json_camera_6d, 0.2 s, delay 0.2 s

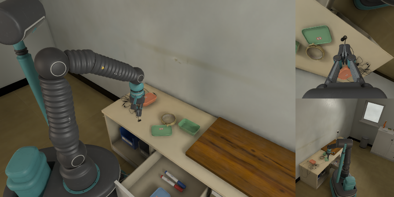R -47 78 1121, 4 79 61, -99 -4 12, 0. Camera 1282, -4 -79 -61
{"arm": {"position": [-0.047, 0.078, 1.121], "rotation": [-0.117, 0.613, -0.782, -0.992, -0.041, 0.116], "gripper": 0.000}}

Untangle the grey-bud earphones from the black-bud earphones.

{"arm": {"position": [-0.015, 0.147, 1.154], "rotation": [0.294, 0.574, -0.764, -0.955, 0.210, -0.210], "gripper": 0.003}}
